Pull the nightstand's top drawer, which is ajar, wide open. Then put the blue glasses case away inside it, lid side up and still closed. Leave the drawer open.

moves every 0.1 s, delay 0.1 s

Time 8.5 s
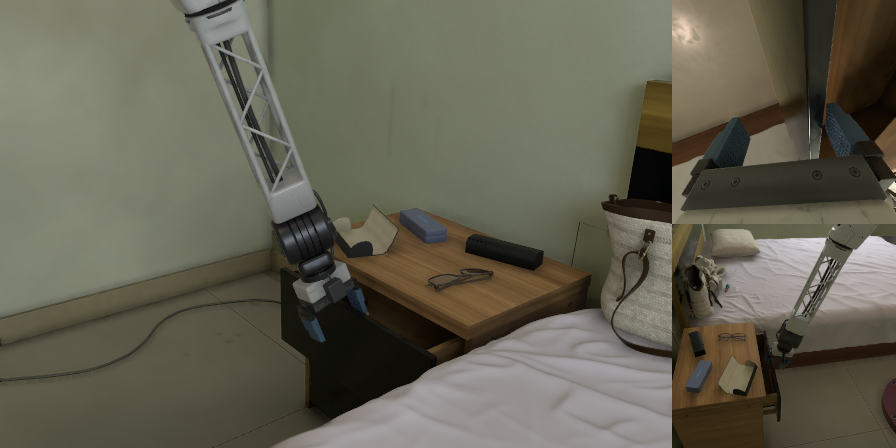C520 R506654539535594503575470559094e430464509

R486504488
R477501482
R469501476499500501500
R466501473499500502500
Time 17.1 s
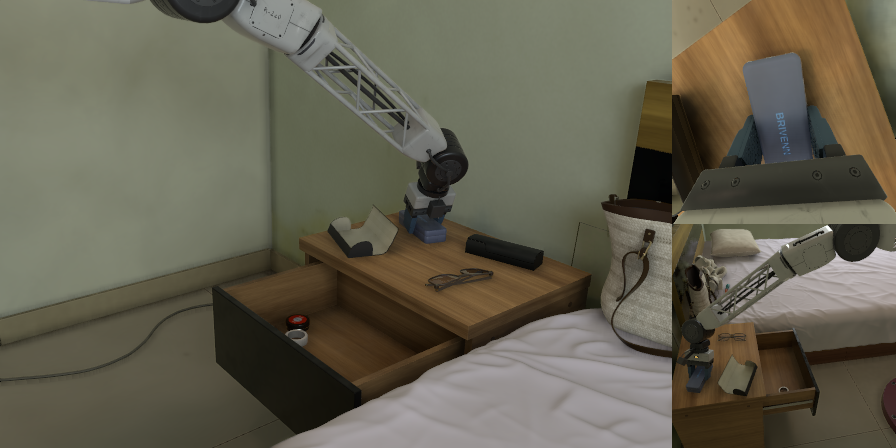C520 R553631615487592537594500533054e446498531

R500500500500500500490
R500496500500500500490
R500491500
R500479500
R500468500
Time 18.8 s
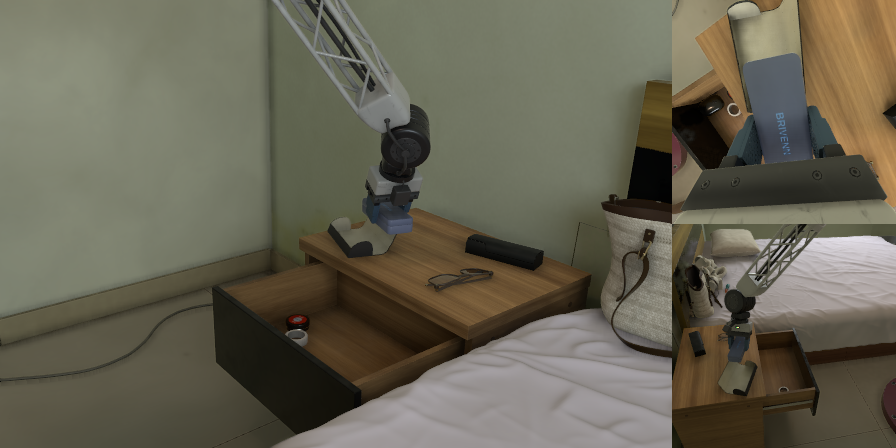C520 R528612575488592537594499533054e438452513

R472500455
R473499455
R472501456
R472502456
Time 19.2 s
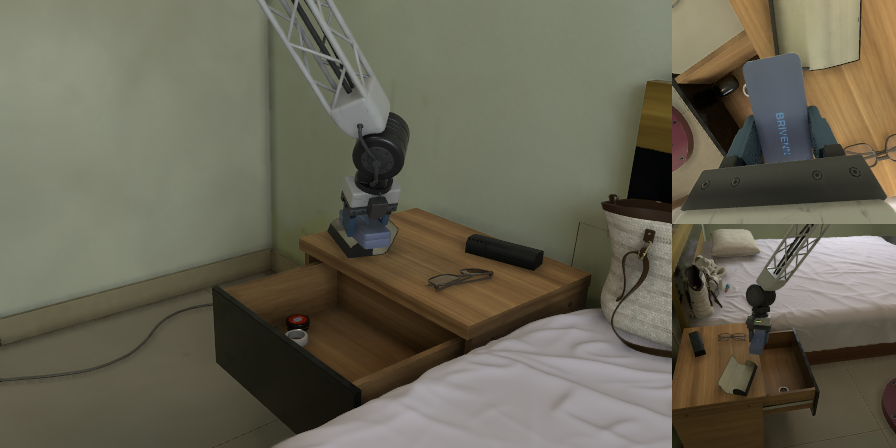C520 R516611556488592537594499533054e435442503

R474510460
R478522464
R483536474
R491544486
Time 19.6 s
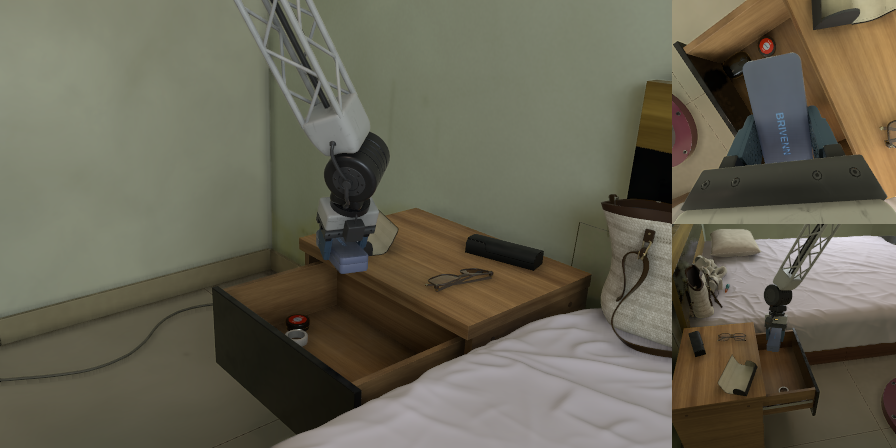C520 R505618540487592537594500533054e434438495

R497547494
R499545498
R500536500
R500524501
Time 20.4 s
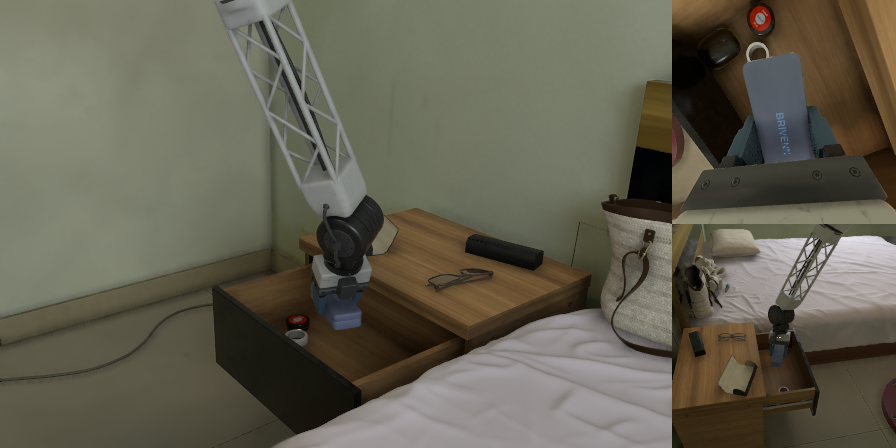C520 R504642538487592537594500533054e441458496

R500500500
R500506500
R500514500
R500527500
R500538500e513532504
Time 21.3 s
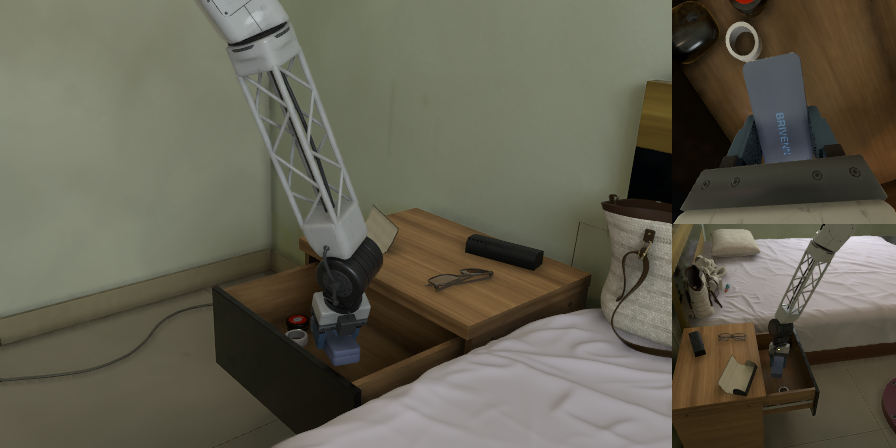C520 R504663538487592537594500534054e446476498

R501520500
R500512499
R500505499
hold
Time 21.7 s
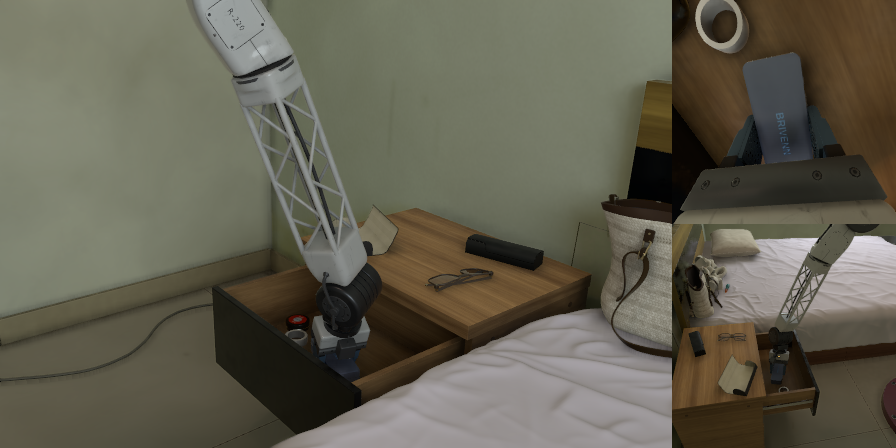C520 R504673538487592537594500533054e448485498

hold
R499503501499500500540
hold
hold
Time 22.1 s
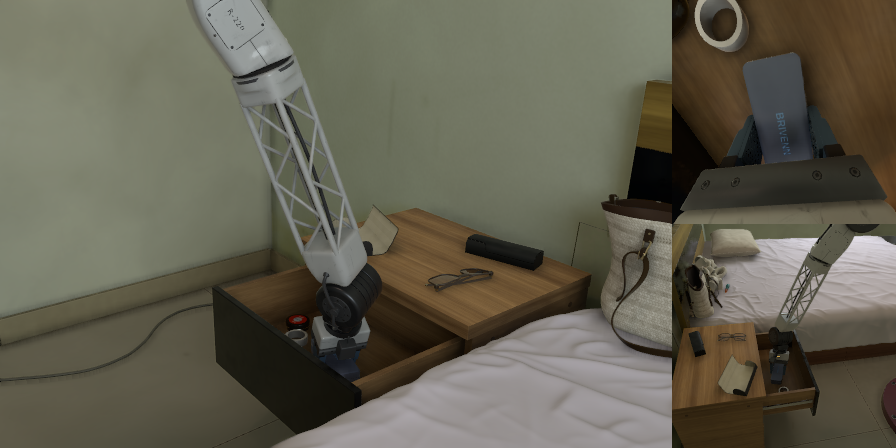C520 R504673538487592537594500534054e448485498

hold
R499503500500500500500
hold
hold
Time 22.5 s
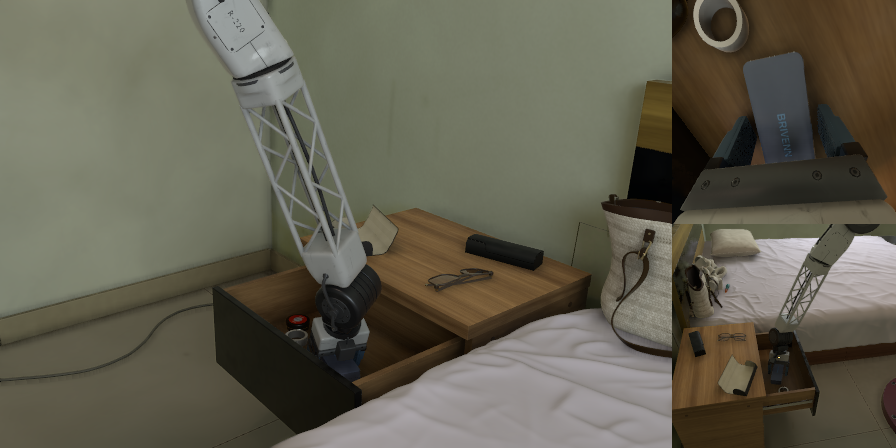C520 R504674538487592537594500533084e448485498

hold
R500499500
R500494500
R500488500
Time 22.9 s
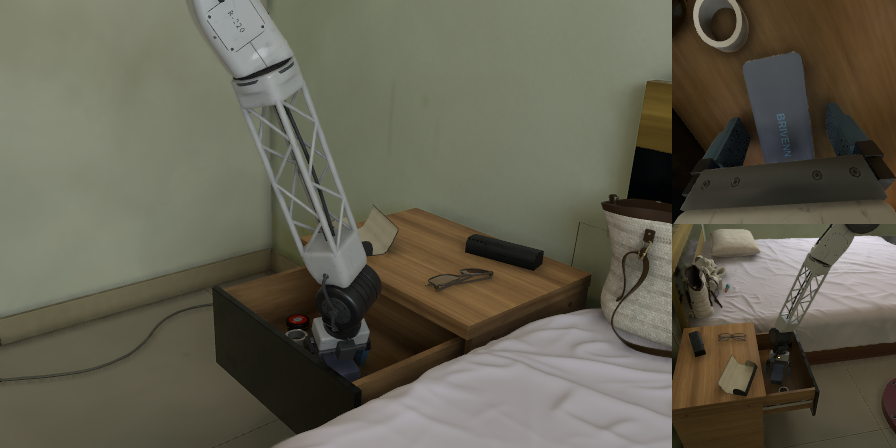C520 R504673538487592537594500533094e448485498

R501477500
R500468500
R500458500
R500454499
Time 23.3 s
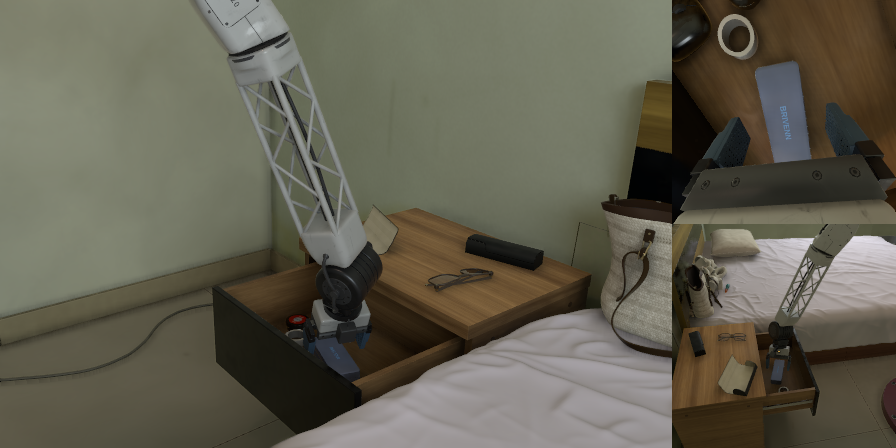C520 R504662538487592537594500533094e446477498

R501451498
R501451497
R502451496e491458494
R502453495
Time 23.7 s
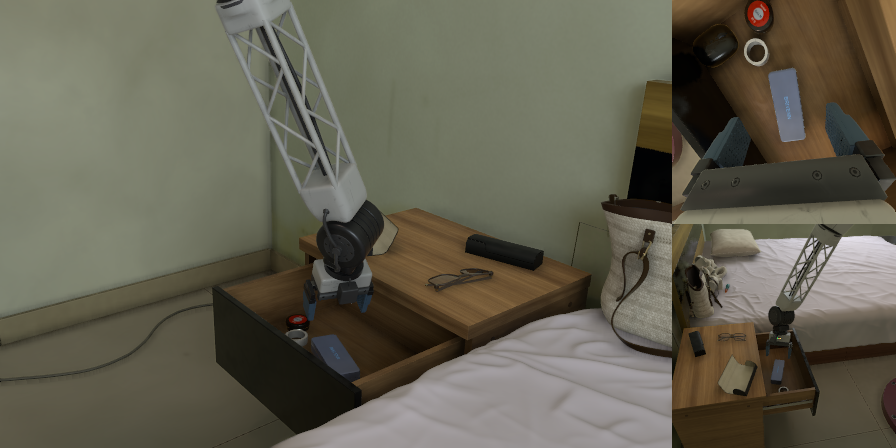C520 R504639536488592537594499533094e440455495

R502457495
R502463494
R502473496
R501483498
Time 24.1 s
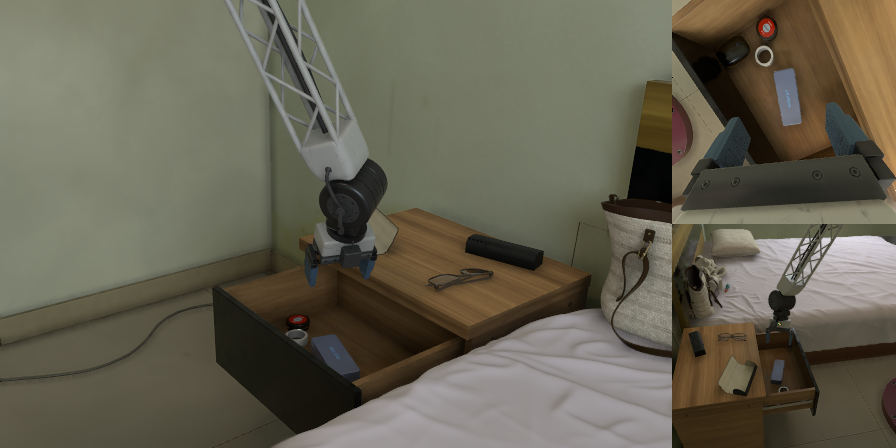C520 R505623534488592537594499533094e436442492

R500493499
hold
hold
hold
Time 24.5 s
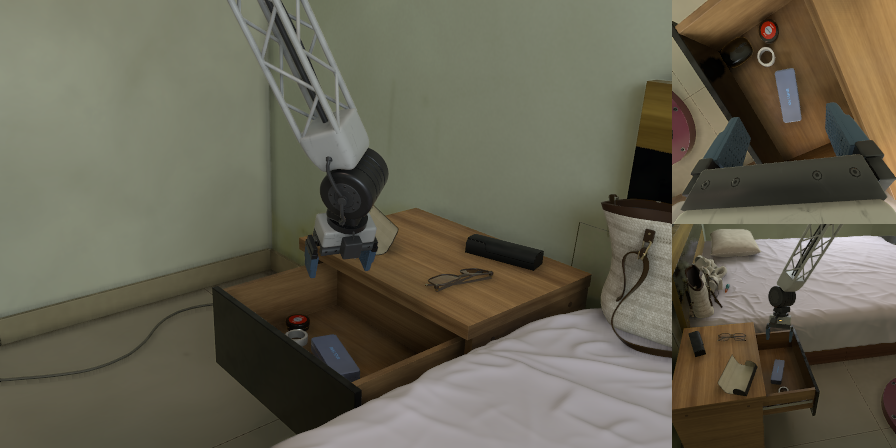C520 R505621534487592537594500533094e435441491

hold
hold
hold
hold
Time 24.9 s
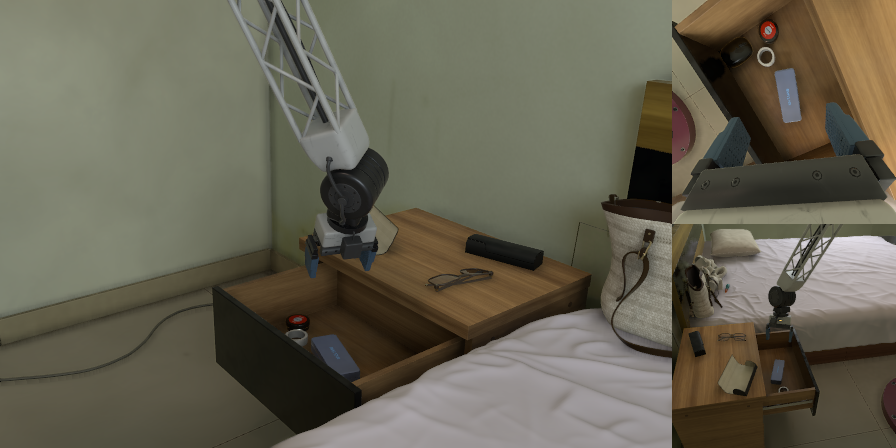C520 R505621534487592537594500533094e435441491

hold
hold
hold
hold
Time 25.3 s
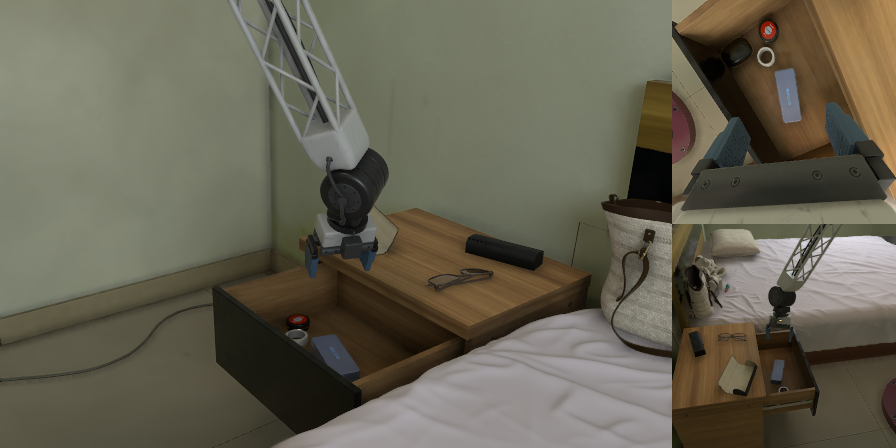C520 R505621534487592537594500533094e435441491

done
